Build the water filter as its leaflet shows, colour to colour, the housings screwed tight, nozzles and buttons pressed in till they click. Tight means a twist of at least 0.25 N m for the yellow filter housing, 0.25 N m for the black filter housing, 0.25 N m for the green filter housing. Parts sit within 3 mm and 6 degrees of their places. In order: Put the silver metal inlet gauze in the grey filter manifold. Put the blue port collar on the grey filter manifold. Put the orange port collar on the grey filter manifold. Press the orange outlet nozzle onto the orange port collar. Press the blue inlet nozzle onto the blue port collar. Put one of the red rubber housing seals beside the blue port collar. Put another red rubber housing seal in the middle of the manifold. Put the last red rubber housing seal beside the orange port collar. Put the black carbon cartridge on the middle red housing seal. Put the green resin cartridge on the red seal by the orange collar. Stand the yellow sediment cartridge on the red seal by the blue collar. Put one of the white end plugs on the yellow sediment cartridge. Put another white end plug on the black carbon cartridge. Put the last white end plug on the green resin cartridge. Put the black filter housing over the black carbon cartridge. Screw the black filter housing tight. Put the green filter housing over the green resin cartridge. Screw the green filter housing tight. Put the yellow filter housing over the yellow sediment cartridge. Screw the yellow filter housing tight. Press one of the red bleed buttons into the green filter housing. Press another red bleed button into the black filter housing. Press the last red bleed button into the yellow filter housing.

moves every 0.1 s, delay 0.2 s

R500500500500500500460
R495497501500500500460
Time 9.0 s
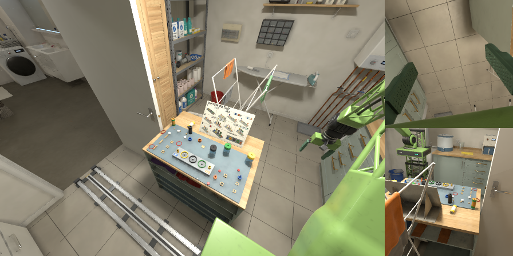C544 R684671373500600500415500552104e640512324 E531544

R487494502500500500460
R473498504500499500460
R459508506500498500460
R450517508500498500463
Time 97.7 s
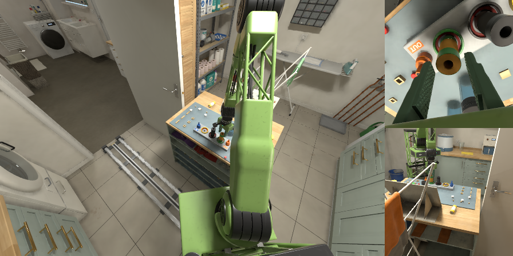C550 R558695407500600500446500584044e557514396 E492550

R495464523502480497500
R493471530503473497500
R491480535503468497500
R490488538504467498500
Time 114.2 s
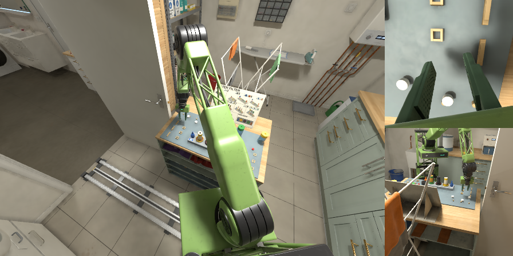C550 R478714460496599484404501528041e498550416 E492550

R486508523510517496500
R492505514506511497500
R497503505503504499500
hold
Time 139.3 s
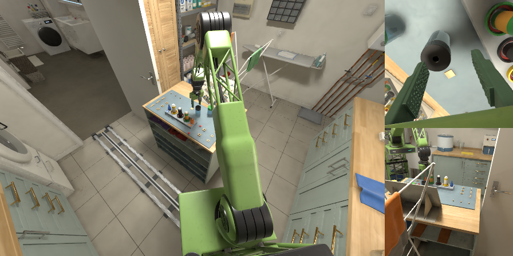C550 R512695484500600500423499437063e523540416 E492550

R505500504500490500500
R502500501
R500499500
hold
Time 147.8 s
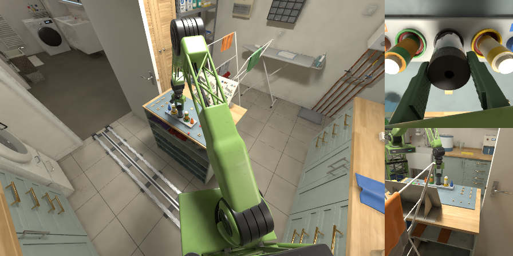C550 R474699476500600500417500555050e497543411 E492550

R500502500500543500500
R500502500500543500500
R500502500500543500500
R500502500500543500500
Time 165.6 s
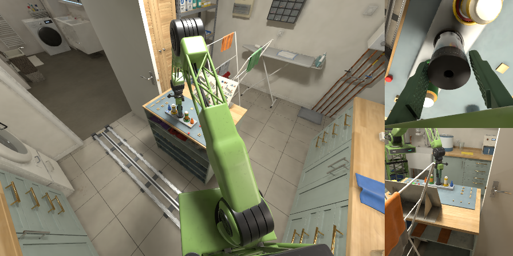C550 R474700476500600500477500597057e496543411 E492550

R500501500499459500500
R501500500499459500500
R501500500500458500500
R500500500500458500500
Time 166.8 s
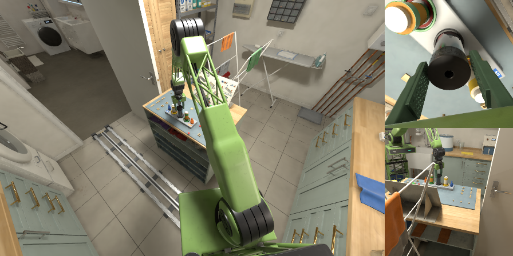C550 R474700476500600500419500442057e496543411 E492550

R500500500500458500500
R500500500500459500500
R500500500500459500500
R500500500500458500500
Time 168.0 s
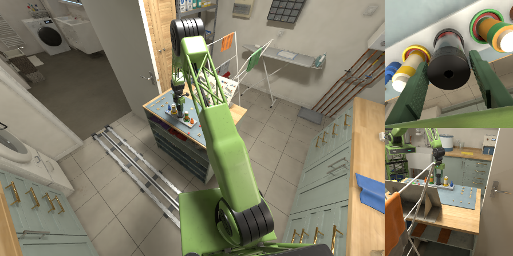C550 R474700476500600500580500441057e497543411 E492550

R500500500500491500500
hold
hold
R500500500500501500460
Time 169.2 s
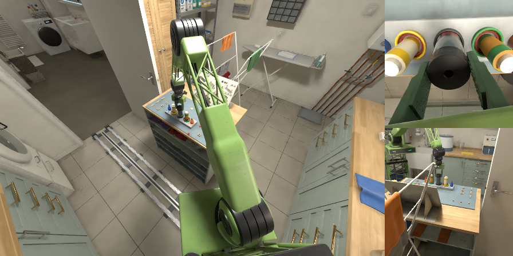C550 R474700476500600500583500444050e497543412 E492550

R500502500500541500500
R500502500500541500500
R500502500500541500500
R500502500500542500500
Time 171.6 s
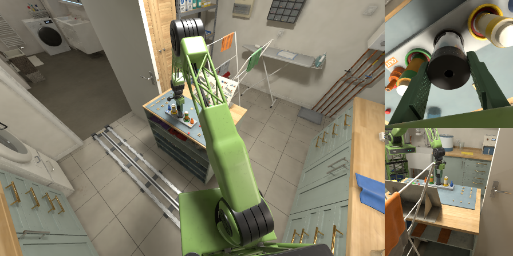C550 R474700476500600500458500591050e496544412 E492550

R500503500500541500500
R500503500500540500500
R500503500500533500500
R500503500500525500500
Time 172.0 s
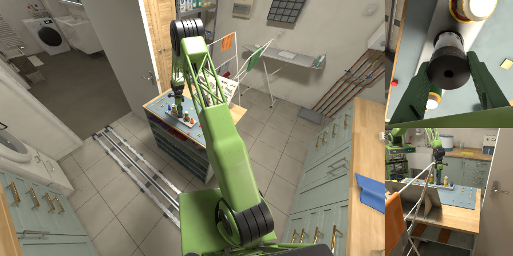C550 R474700476500600500525500597050e496544412 E492550

R500503500500521500500
R500503500500520500500
R500503500500514500500
hold
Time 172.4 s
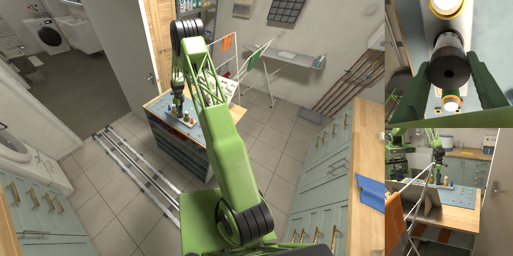C550 R474700476500600500551500586050e496544412 E492550

hold
R500501500500502500513
R500500500
R500498500
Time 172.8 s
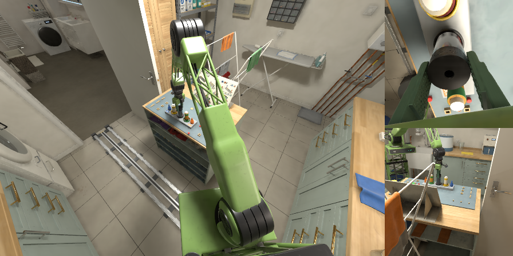C550 R474700476500600500557500582051e496544412 E492550

R500495500
R500487500500501500500
R500479500
R503474500500497500500
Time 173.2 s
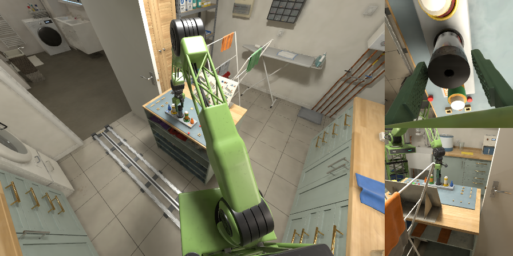C550 R474699476500600500558500581064e497542410 E492550

R508476501500493500500
R516486503500484500500
R524495504500475500500
R530501505500470500500
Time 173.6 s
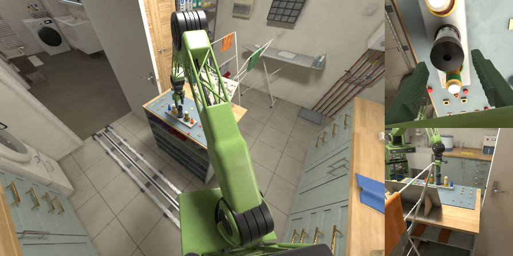C550 R478688477500600500548500588064e500536407 E492550

R533502505500468500500
R534503505500467500500
R534504504500466500500
R534504504500466500500
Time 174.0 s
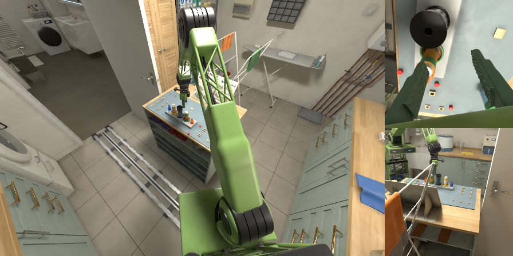C550 R489689479500600500510500600064e509535409 E492550

R534504505500466500500
R533504506500466500500
R534504506500467499500
R534504505500467499500
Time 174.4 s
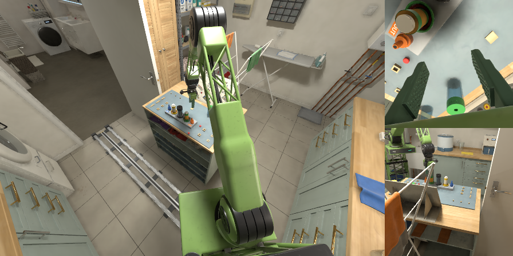C550 R504691481500600500460500592064e519535412 E492550

R534504505500466500500
R533504505500466500500
R533504505500466500500
R533504505500466500500
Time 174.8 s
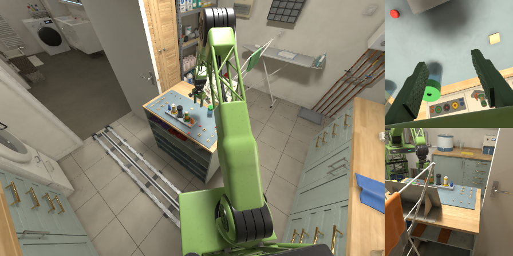C550 R519692483500600500420500561064e528536414 E492550

R534504505500467500500
R534504505500467500500
R532504504500468499500
R526504504500474499500
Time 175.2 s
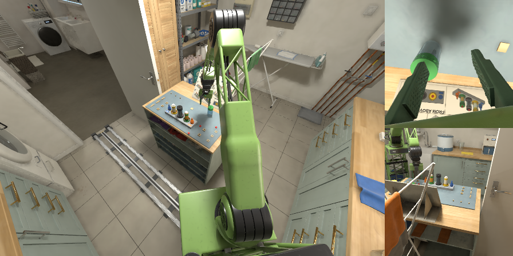C550 R533694485499600500401499515064e538538416 E492550

R518503503500481500500
R510501501500490500500
R504500500
hold
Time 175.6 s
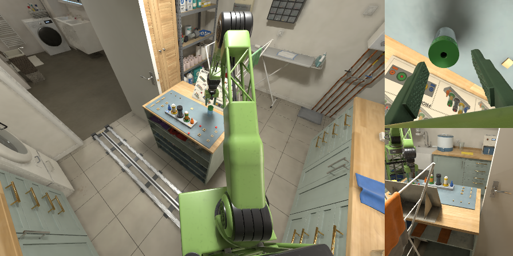C550 R543695486500600500402500480064e544539417 E492550

hold
hold
hold
R500509500
R501517500
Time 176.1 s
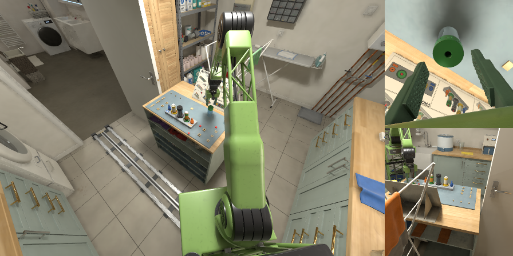C550 R543695486500600500402500479064e544539417 E492550

R501523500
R501523499
R500522499
R500518500
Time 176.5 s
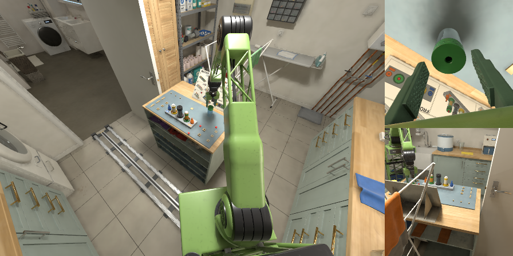C550 R544703486500600500402500479064e544545421 E492550

R500509500
R500503500
hold
hold
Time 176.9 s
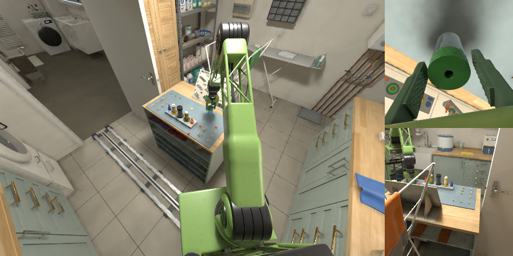C550 R544709486500600500402500479064e544549423 E492550

R500500500500500500460
R500500500500500500460
R500500500500500500460
R500500500500500500460
R500500500500500500490
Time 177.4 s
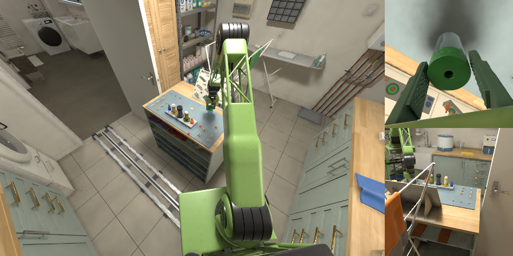C550 R544709486500600500402500479050e544549423 E492550

R500500500500500500490
R499492500500499500490
R499480500500498500500
R493468497500491500500
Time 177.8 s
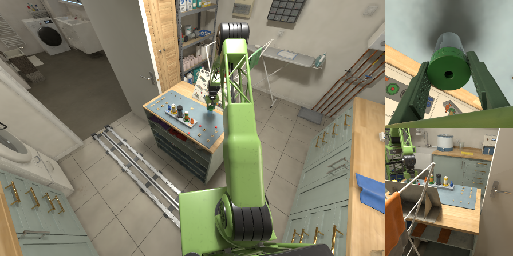C550 R544709486500600500402500479050e544548422 E492550

R484463493500479500500
R476465490500470500500
R473473489500466500500
R473481489499465500500
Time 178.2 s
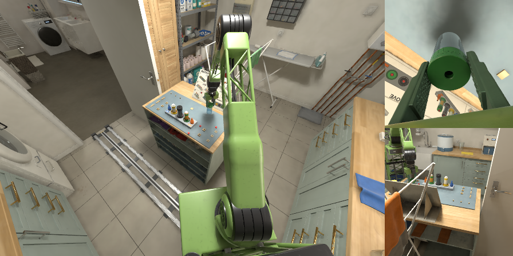C550 R539695484500600500409500459050e540537415 E492550

R473484489499465500500
R473485489500465500500
R473486489500465500500
R473488489500465500500
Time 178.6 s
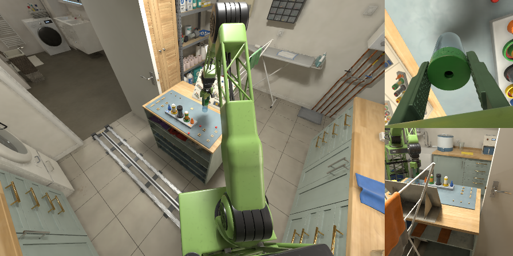C550 R526686479500600500447500415050e532530410 E492550

R472489489500465500500
R473488489500465500500
R473488489499465500500
R473489489499465500500
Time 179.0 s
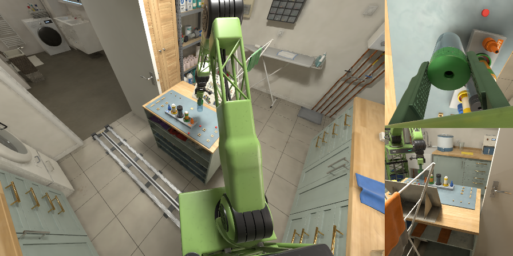C550 R514681474500600500497500400050e524525405 E492550

R472488489500465501500
R473488488500465501500
R473489489500465500500
R473491490500466500500
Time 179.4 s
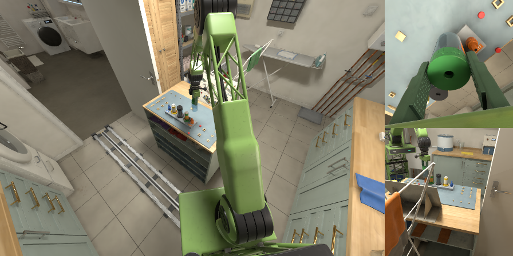C550 R504676470500600500542500409050e517521400 E492550

R473491489500467500500
R478495490500471500500
R484502493500479500500
R491505497500488500500
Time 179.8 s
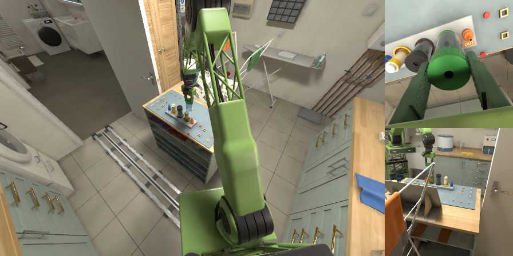C550 R491672465500600500584500445050e510518396 E492550

R497503499500495501500
hold
R500499500500500500500
hold
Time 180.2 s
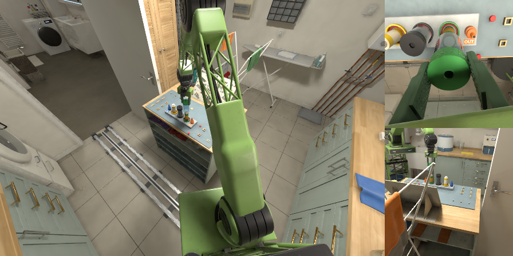C550 R489674464500600500589500455050e509519396 E492550

hold
R500505500
R500511500
R500521500
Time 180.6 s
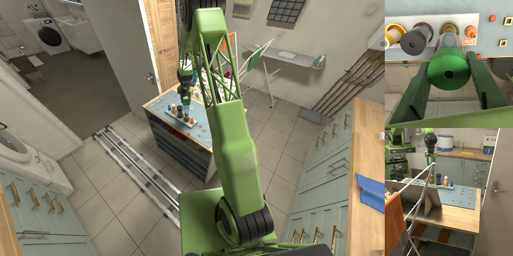C550 R489674464500600500589500455050e508519397 E492550

R500528500
R500535500
R500536501
R500533500
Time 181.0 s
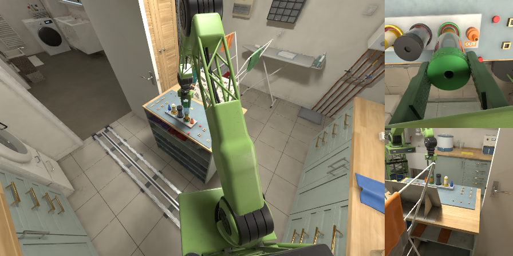C550 R489684464500600500589500455050e507526402 E492550

R500527500
R500519500
R500512500
R500506499
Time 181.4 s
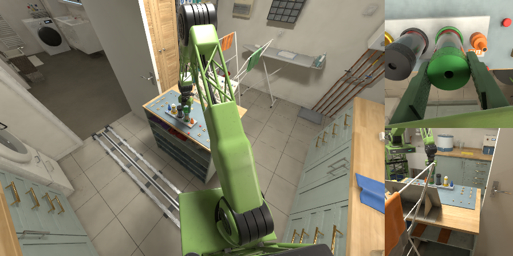C550 R489697464500600500589500455050e505535408 E492550

R500502500500503500500
R500502500500517500500
R500502500500533500500
R500502500500541500500
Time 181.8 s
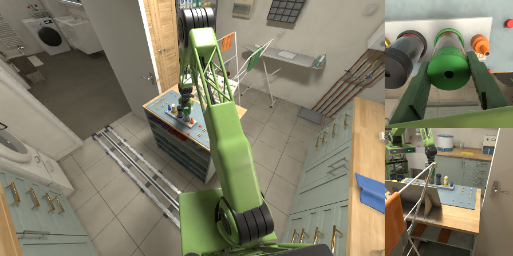C550 R489699464500600500587500451050e505535409 E492550

R500502500500542500500
R500502500500543500500
R500502500500543500500
R500502500500543500500
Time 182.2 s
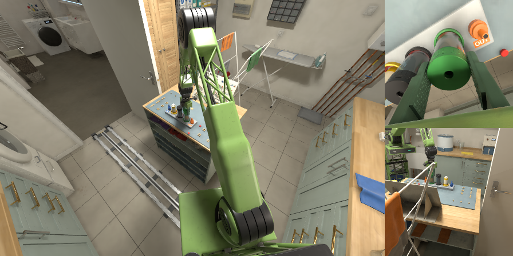C550 R489699464500600500545500411050e505535409 E492550

R500502500500542500500
R500502500500542500500
R500502500500543500500
R500502500500543500500
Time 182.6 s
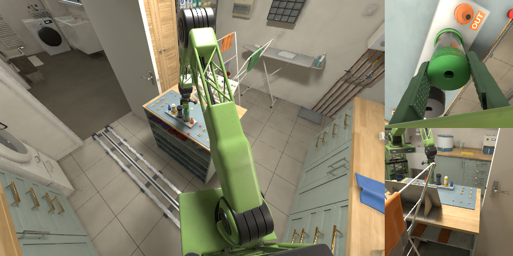C550 R489699464500600500484500401050e505535409 E492550

R500502500500543500500
R500502501500543500500
R500502501500542500500
R500502500500542500500
